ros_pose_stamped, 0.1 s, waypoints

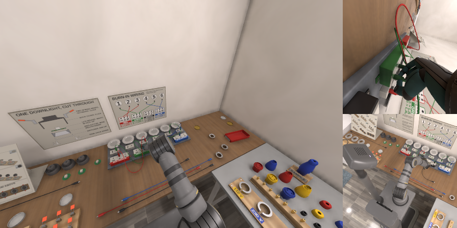R 638 53 52, 84 6 -53, -1 99 10, 0, tips 11 31 89, 16 47 91, 6 38 53. Base. Camera 18 123 757, 75 -34 -57, -42 -91 0
pose: {position: {x: 0.6382, y: 0.0531, z: 0.0517}, orientation: {x: 0.022, y: 0.875, z: 0.045, w: 0.482}}
gripper: {position: 0.0000}
thumb: {thumb_x: 0.0112, thumb_y: 0.0306, thumb_z: 0.0885}
index: {index_x: 0.0157, index_y: 0.0469, index_z: 0.0912}
middle: {middle_x: 0.0056, middle_y: 0.0382, middle_z: 0.0527}
base: {forward: 0.0000, left: 0.0000, turn_left: 0.000}

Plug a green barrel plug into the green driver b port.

pose: {position: {x: 0.6376, y: 0.0515, z: 0.0487}, orientation: {x: 0.021, y: 0.877, z: 0.042, w: 0.479}}
thumb: {thumb_x: 0.0176, thumb_y: 0.0497, thumb_z: 0.0779}
index: {index_x: 0.0197, index_y: 0.0282, index_z: 0.0772}
middle: {middle_x: 0.0057, middle_y: 0.0382, middle_z: 0.0526}
base: {forward: 0.0001, left: -0.0008, turn_left: 0.000}
